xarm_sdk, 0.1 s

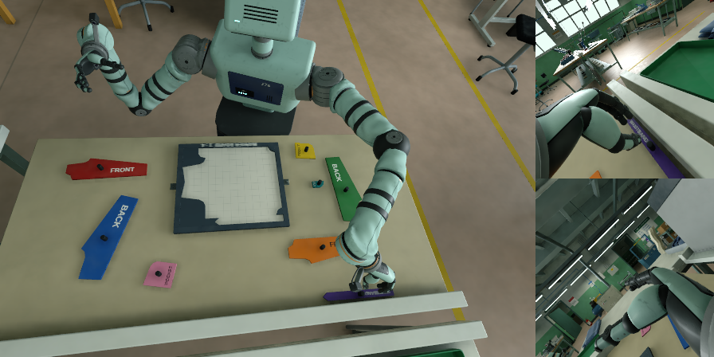R 373 -350 1166, 39 91 10, 92 -40 3, 81, tips 13 -10 103, 18 89 104, 3 89 105. L 670 465 948, 28 11 -95, 14 -99 -7, 24, tips 12 -21 104, 20 -57 105, 5 -57 105. Base. Camera 833 121 1692, -48 -1 -88, -22 97 11
right.set_servo_cartesian([373.1, -350.1, 1165.9, 17.8, -83.8, -131.1])
right.set_gripper_position(850)
right.move_thumb(12.6, -10.2, 103.3)
right.move_index(17.8, 89.0, 104.3)
right.move_middle(3.4, 89.4, 105.3)
left.set_servo_cartesian([670.0, 465.2, 948.5, -175.7, -17.0, 6.6])
left.set_gripper_position(253)
left.move_thumb(12.4, -20.7, 104.3)
left.move_index(19.7, -57.2, 105.0)
left.move_middle(5.3, -57.5, 105.4)
base.move(0.0, 0.0, 0.0)

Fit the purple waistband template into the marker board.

right.set_servo_cartesian([373.3, -350.0, 1165.8, 17.6, -83.8, -130.9])
left.set_servo_cartesian([669.7, 465.2, 941.0, -176.2, -15.6, 6.7])
left.set_gripper_position(249)
left.move_thumb(12.3, -20.8, 104.9)
left.move_middle(5.3, -57.6, 105.4)
